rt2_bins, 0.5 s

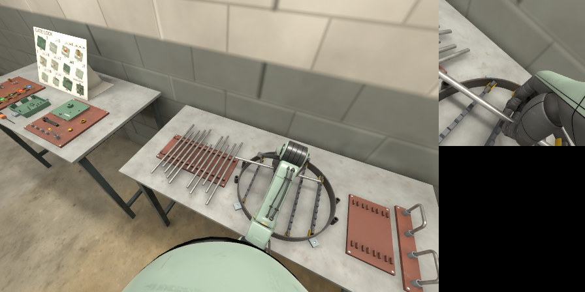R 570 -283 83, -5 3 -100, 91 -41 -5, 6, tips 19 43 148, 30 68 150, 8 68 149, -14 51 67. Head -3 49. Camera 108 -5 774, 66 -4 -75, -6 -100 0

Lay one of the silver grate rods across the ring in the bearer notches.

0 109 84 112 128 128 111 255 128 128 128 128 128 128 128 128 128 128 128 128 128 128
